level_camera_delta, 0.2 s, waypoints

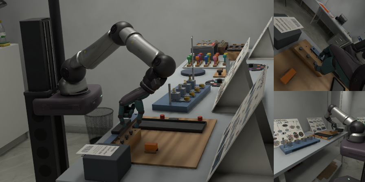R -53 480 1388, -7 100 1, -100 -7 5, 14, tips 15 26 124, 15 67 126, 6 43 74, -10 40 66, -21 39 59. Base. Camera 568, -2 25 97, 100 6 0

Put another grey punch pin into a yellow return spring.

R501507500499500500499t500499500i500500500m500500500r500500500l500500499 B500500500
